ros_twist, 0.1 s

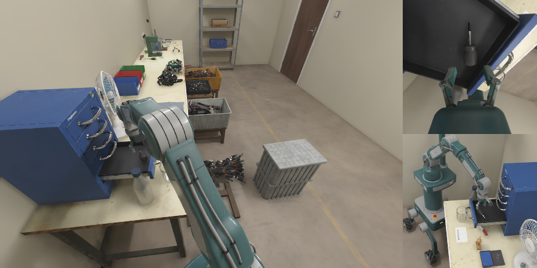R 617 33 174, 1 0 -100, 1 -100 0, 50. Camera 12 106 713, 63 -44 -64, -57 -82 0

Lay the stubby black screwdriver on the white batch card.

twist: {linear: {x: 0.009, y: -0.005, z: -0.051}, angular: {x: 0.00, y: 0.00, z: 0.00}}
gripper: {position: 0.053}
